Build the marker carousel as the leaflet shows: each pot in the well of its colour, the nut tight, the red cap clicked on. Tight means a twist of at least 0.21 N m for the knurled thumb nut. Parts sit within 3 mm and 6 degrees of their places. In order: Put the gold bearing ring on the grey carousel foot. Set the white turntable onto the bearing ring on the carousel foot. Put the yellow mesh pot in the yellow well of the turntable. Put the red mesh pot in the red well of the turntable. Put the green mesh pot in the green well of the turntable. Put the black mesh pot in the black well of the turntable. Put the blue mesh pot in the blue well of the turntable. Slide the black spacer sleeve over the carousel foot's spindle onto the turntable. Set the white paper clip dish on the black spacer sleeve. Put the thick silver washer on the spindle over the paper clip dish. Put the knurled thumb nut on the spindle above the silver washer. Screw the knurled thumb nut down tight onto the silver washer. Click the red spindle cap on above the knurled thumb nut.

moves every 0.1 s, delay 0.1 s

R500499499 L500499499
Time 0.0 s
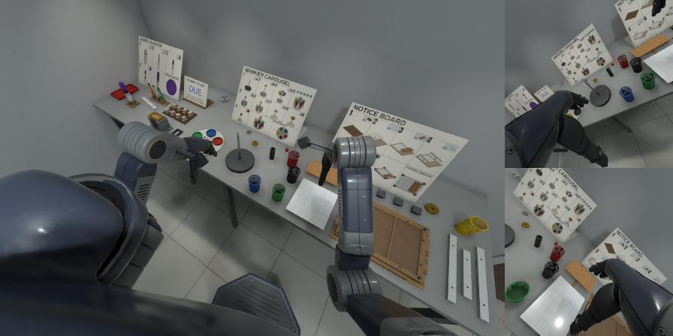C554 R561625342500600500538500592096t515488623i521606624m504606625r487607622l472604602e558623258 L464617339500600500462500408096t515512623i521394624m504394625r487393622l472396602e419621272

B504501503
L501500498 B514504511
R501501500 B527508520
R501502503 B538511528
B545513534
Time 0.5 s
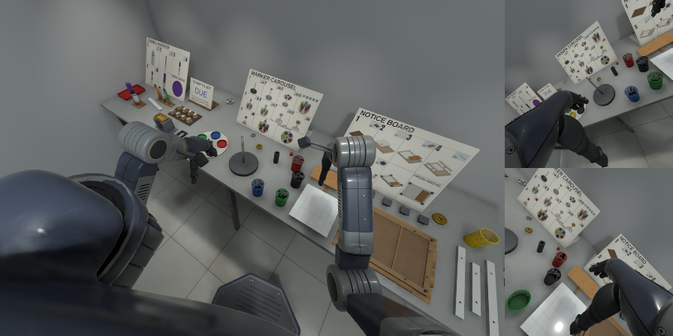C553 R561624343500600500538500592096t515488623i521606624m504606625r487607622l472604602e558624258 L464617339500600500462500408096t515512623i521394624m504394625r487393622l472396602e419621274

L500501504 B548514536
B546513534
B538511529
B527508521
B514504511
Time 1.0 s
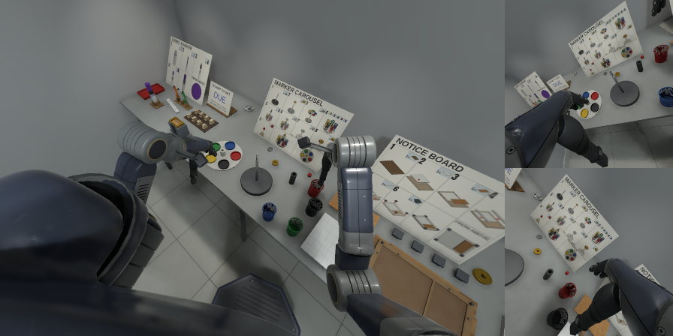C554 R561625341500600499538501592096t515488623i521606624m504606625r487607622l472604602e558623254 L463618338500600499462499408096t515512623i521394624m504394625r487393622l472396602e418620269

hold
hold
hold
hold
hold
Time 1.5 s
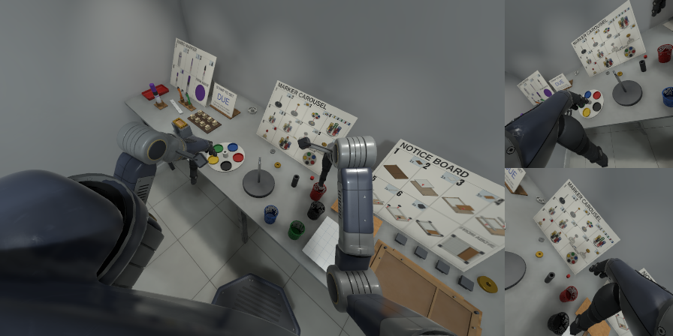C554 R561624342500600500538500592096t515488623i521606624m504606625r487607622l472604602e558624259 L464617338500600500462500408096t515512623i521394624m504394625r487393622l472396602e419621273

hold
hold
hold
hold
hold
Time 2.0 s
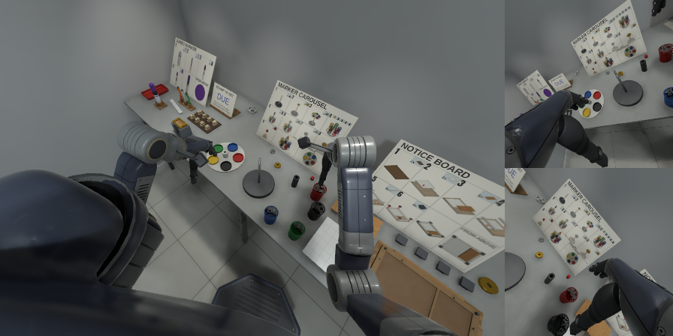C554 R561625342500600500538500592096t515488623i521606624m504606625r487607622l472604602e558623258 L464617338500600500462500408096t515512623i521394624m504394625r487393622l472396602e419620272

Rm500498500
Ri498500500m500481499r500489501l500498501
Ri496500500m500456485r500458494l502476507
Ri495500500m502445462r502437467l506446496
Rm502460457r503450448l507439468
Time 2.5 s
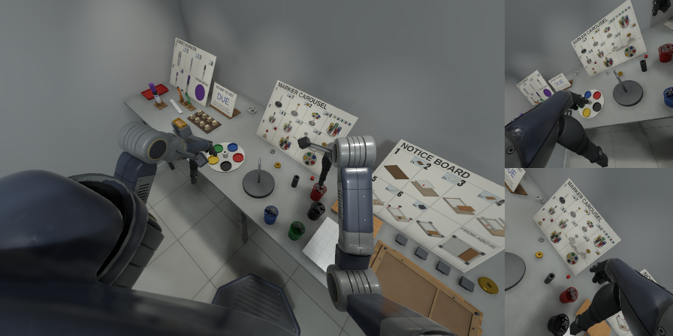C554 R561625342500600500538500592091t515488623i519606624m504583622r487589622l472597606e558623258 L464617339500600500462500408096t515512623i521394624m504394625r487393622l472396602e419620272

Ri498500500m502483470l505462455
Rl501489465
Rm500499494l500500486
Rt500501500i500499500m500500495r500501495l500502494
R507501495500502501500t500509501i500491501
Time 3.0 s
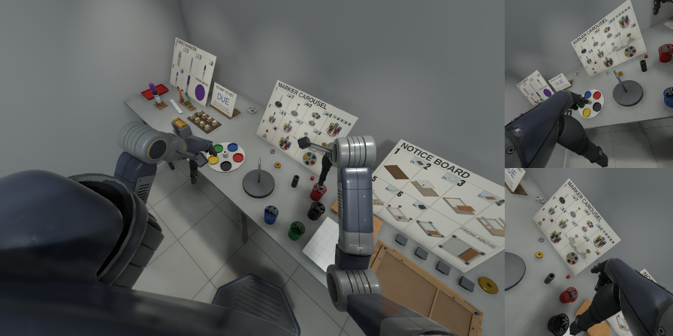C554 R561625342500600500538500592072t515488623i515605624m506543577r490539570l478538563e558623258 L464617339500600500462500408096t515512623i521394624m504394625r487393622l472396602e419620272

R518504489501506501500t500513501i500488501
R531508482502511502500t500515501i500485501
R541511476502515503500t500506501i500494501
R546513473502517504500t500517500i500483500m500500498r500500498l500500498
R547513472502517504500t500505500i500497500m500500499r500500499l500499500
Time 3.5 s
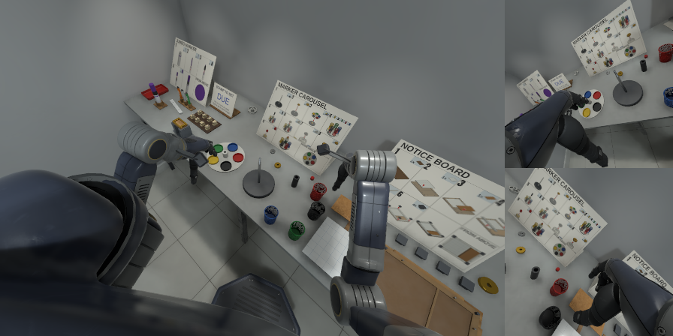C554 R573628335497600502552500586048t515503625i516589626m506544574r490540566l479540560e559627252 L464617339500600500462500408096t515512623i521394624m504394625r487393622l472396602e419620272

R546513473503517503500t501516499i501486499m500500498r500500498l501500498
R546513473503517502500t500495500i500506500m500500501r500500501l501500501
R546513472503517502500
R546513472503517502500i499508500l500500501
R546513473503517502500
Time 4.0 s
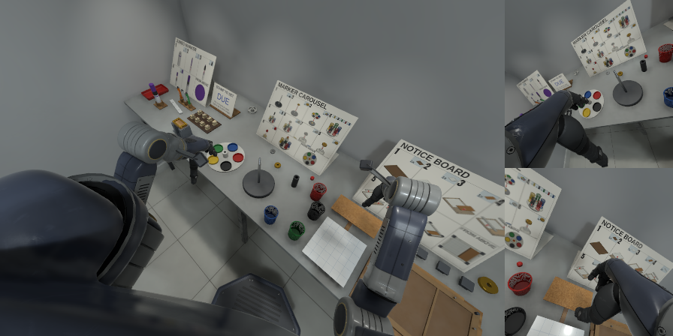C554 R601636320492599510578500562041t515508625i515586626m506544574r490540566l479539560e560630240 L464617339500600500462500408096t515512623i521394624m504394625r487393622l472396602e418620272

R546513473503517502500
R546513473504517502500
R545513473504517501500
R545513473504517501500
R545513472504517501500
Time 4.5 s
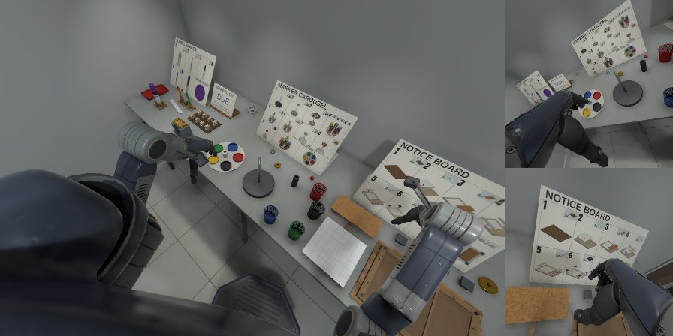C554 R626644306493598519594500534044t515506625i515587626m506544574r490540566l479539560e560631235 L464617339500600500462500408096t515512623i521394624m504394625r487393622l472396602e418620273

R545513472504517500500
R545513473504517500500
R545513473504517500500
R545513473504517500500
R544513473504517499500
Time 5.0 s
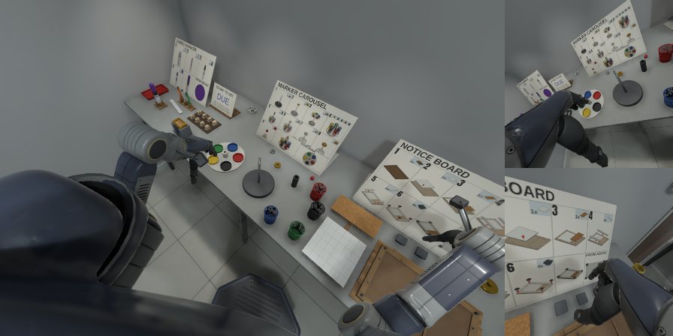C554 R651651292499596528600501503044t515506625i515587626m506544574r490540566l479539560e563631237 L464617339500600500462500408096t515512623i521394624m504394625r487393622l472396602e418620273

R544512473504517499500
R545512473504517499500
R545513474504517498500
R544513474504517498500
R544512473503517498500
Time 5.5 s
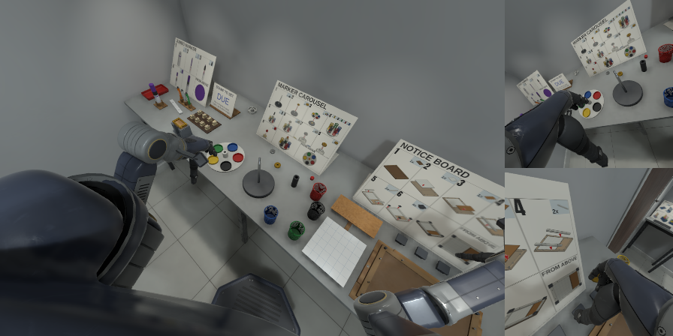C554 R676659278510594534596501471044t515506625i515587626m506544574r490540566l479539560e572628243 L464617339500600500462500408096t515512623i521394624m504394625r487393622l472396602e418620273

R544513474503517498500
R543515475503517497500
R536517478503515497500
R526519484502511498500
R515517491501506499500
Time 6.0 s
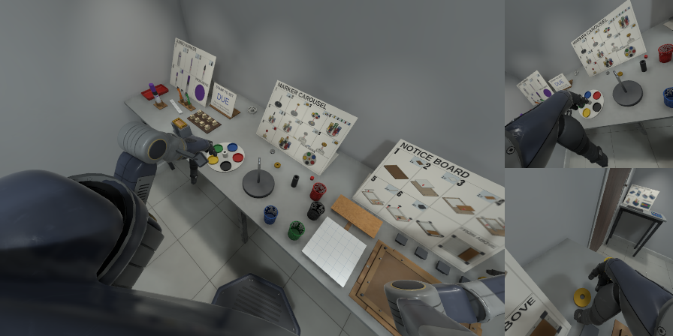C554 R699667265522591535583501445044t515506625i515587626m506544574r490540566l479539560e586621249 L463617339500600500462500408096t515512623i521394624m504394625r487393622l472396602e418621273

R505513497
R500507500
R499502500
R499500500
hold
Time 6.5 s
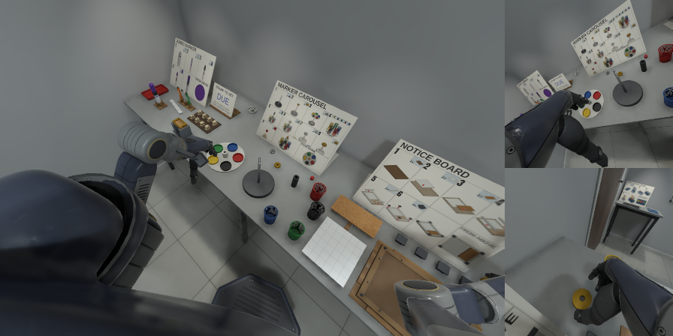C554 R702673264524591534581501442044t515506625i515587626m506544574r490540566l479539560e590619248 L464617339500600500462500408096t515512623i521394624m504394625r487393622l472396602e418620273

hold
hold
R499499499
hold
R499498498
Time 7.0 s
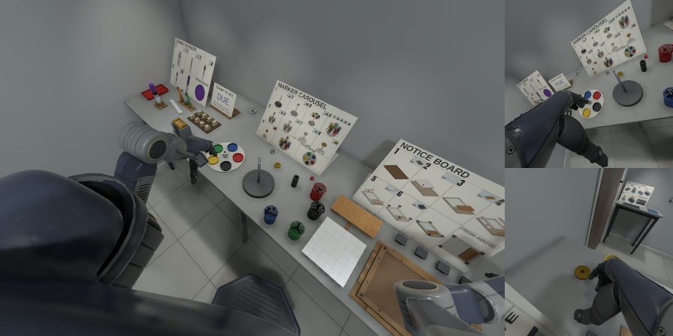C554 R702673264524591534581500442044t515506625i515587626m506544574r490540566l479539560e590619248 L464617339500600500462500408096t515512623i521394624m504394625r487393622l472396602e418620273

hold
R499499499
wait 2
R499488500
R499475499
R499462499
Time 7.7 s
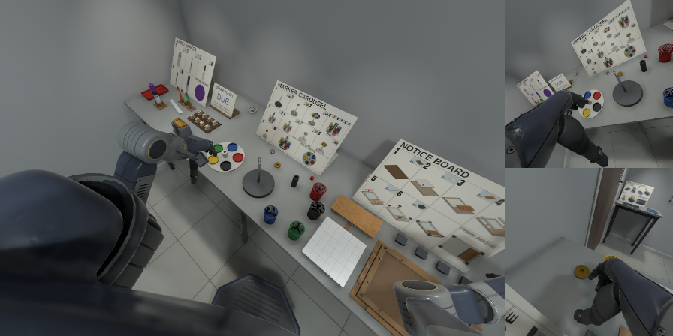C554 R701671264524591534581500442044t515506625i515587626m506544574r490540566l479539560e589619249 L463617339500600500462500408096t515512623i521394624m504394625r487393622l472396602e418620273

R499454499
R499450500
R499452500
R499460499500500500500
R500468499
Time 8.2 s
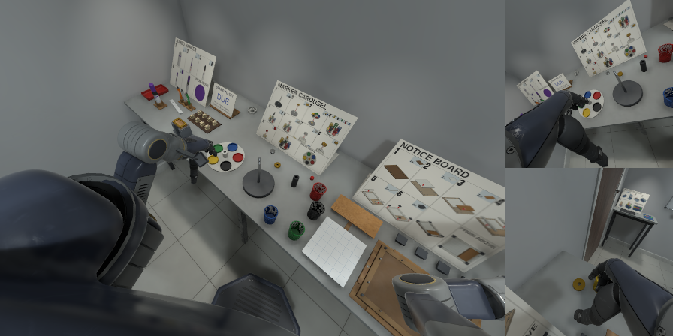C554 R701647264524591534581500442044t515506625i515587626m506544574r490540566l479539560e590617252 L464617339500600500462500408096t515512623i521394624m504394625r487393622l472396602e418620273

R500478499
R500486499
R499494499
hold
hold
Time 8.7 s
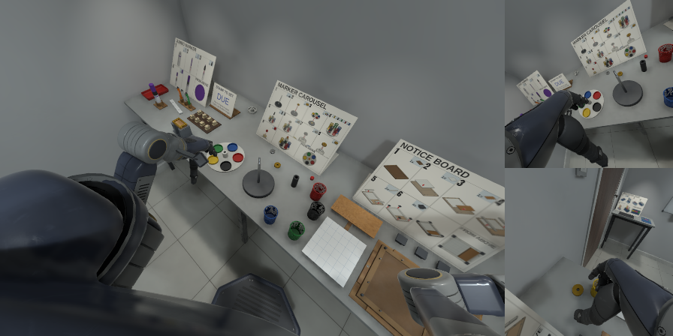C554 R701637263524591534581500442044t515506625i515587626m506544574r490540566l479539560e592615254 L464617339500600500462500408096t515512623i521394624m504394625r487393622l472396602e418620273

hold
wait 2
B499496499
B498490496
B497483494
B496476491
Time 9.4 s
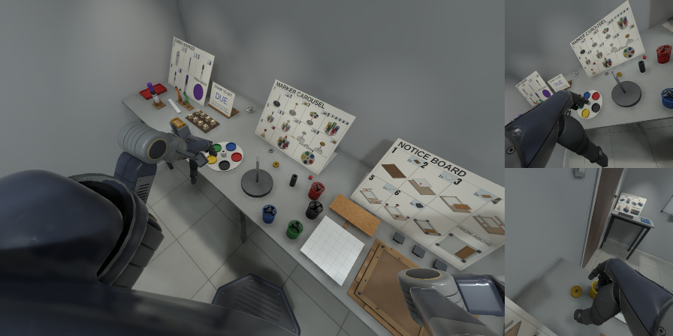C554 R702636263525591534581500442044t515506625i515587626m506544574r490540566l479539560e593615253 L464618338500600500462500408096t515512623i521394624m504394625r487393622l472396602e418620272

B494469489
B493463486
B492458484
B490453482
B489448481
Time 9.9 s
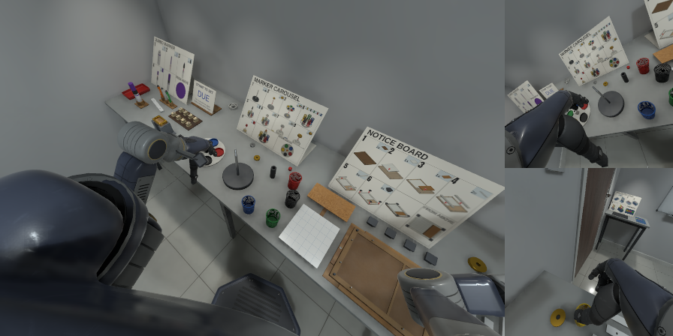C554 R701636263525591534581500442044t515506625i515587626m506544574r490540566l479539560e590615255 L464617338500600500462500408096t515512623i521394624m504394625r487393622l472396602e416620273

B489443480
B488440478
B487437476
B487435475
B486433475
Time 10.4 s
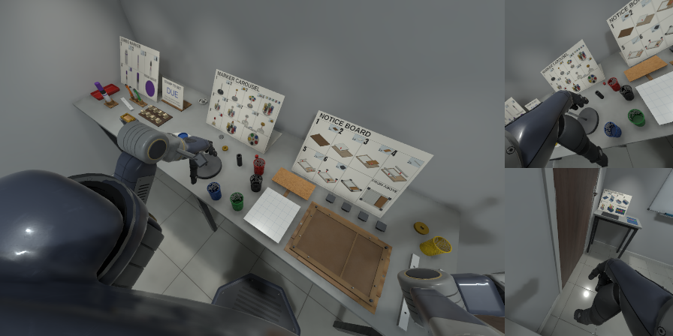C554 R701637263524591534581500442044t515506625i515587626m506544574r490540566l479539560e589615256 L464617338500600500462500408096t515512623i521394624m504394625r487393622l472396602e415620273

B486432475
B486432475
B486433475
B487435476
B487437477
